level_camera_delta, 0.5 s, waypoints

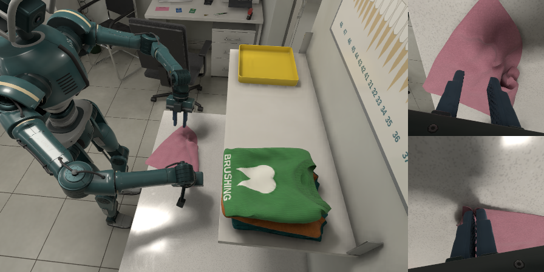R -55 873 455, 4 93 35, -100 4 0, 4. L -106 807 707, -8 94 -32, 97 1 -23, 31. Base. Camera 1813, 0 78 62, 100 0 0

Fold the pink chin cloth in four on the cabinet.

R534502496500491494496 L509508530500521500500 B500500500
